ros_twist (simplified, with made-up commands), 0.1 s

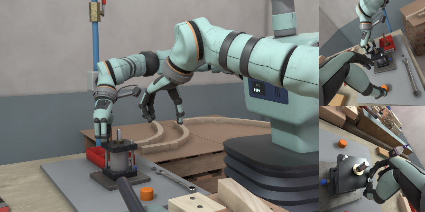R 565 -39 110, -1 -1 -100, 49 87 -1, 3, tips 14 26 90, 19 47 92, 5 37 55. L 456 131 200, -19 -17 -97, -66 75 0, 60, tips 12 -3 104, 20 -76 105, 5 -75 105. Base. Camera 705 865 346, -30 -94 -15, -95 31 0

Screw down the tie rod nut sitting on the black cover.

right_twist: {linear: {x: 0.000, y: 0.000, z: 0.000}, angular: {x: 0.03, y: 0.00, z: -1.56}}
right_gripper: {position: 0.000}
right_thumb: {thumb_x: 0.000, thumb_y: 0.000, thumb_z: 0.000}
right_index: {index_x: 0.000, index_y: 0.000, index_z: 0.000}
right_middle: {middle_x: 0.000, middle_y: 0.000, middle_z: 0.000}
left_twist: {linear: {x: 0.000, y: 0.000, z: 0.000}, angular: {x: 0.00, y: 0.00, z: 0.00}}
left_gripper: {position: 0.060}
left_thumb: {thumb_x: 0.000, thumb_y: 0.000, thumb_z: 0.000}
left_index: {index_x: 0.000, index_y: 0.000, index_z: 0.000}
left_middle: {middle_x: 0.000, middle_y: 0.000, middle_z: 0.000}
cmd_vel: {linear: {x: 0.000, y: 0.000}, angular: {z: 0.00}}
